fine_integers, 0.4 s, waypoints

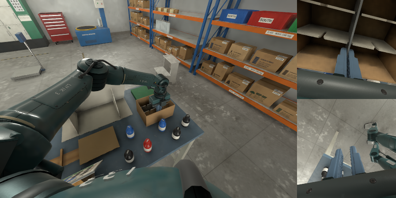R 331 -350 320, 0 0 -100, -100 0 0, 16. L 555 97 78, 0 -1 -100, 70 -72 0, 3. Base. Head 17 43. Camera 109 24 588, 70 22 -68, 29 -96 0
33114,-34981,31979,-22199,22192,-67,1605,55486,9668,7788,29053,11758,-128,253,0,0,0,2992,7489

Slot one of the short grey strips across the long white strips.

33111,-34978,31981,-22200,22190,-68,1605,55495,9659,7356,29048,11756,-121,1253,-1,1,0,2983,7489
